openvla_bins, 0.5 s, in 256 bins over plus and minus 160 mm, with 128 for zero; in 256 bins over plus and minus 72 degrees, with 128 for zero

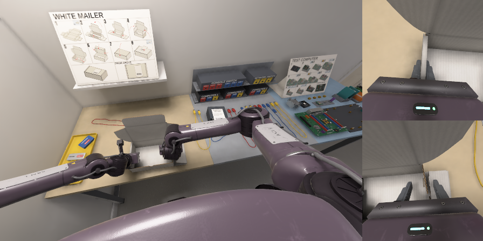R -61 151 697, -11 12 99, 99 -10 12, 56. L -273 199 691, -8 9 99, 99 -11 9, 9. Base. Camera 687, 0 -62 -78

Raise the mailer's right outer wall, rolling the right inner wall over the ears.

128 130 130 129 129 127 129 128 128 128 128 128 128 19 128 128 128
